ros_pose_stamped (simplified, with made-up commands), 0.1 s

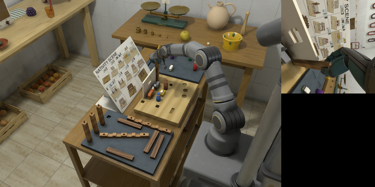R 551 -379 188, 3 -53 -85, 100 2 2, 18, tips 13 24 104, 17 54 105, 3 54 105. Base. Camera 36 748 1052, 37 -65 -67, -89 -46 -5
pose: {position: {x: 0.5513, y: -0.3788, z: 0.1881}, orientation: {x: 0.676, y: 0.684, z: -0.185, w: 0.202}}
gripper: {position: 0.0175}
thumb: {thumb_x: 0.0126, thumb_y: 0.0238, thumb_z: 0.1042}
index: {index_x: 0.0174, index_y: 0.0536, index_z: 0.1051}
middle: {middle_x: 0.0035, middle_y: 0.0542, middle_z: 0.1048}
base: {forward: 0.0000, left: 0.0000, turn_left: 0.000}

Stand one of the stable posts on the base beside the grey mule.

pose: {position: {x: 0.5511, y: -0.3790, z: 0.1838}, orientation: {x: 0.675, y: 0.684, z: -0.188, w: 0.201}}
gripper: {position: 0.0024}
thumb: {thumb_x: 0.0127, thumb_y: 0.0264, thumb_z: 0.1039}
index: {index_x: 0.0173, index_y: 0.0517, index_z: 0.1046}
middle: {middle_x: 0.0035, middle_y: 0.0535, middle_z: 0.1044}
base: {forward: 0.0000, left: 0.0002, turn_left: 0.000}
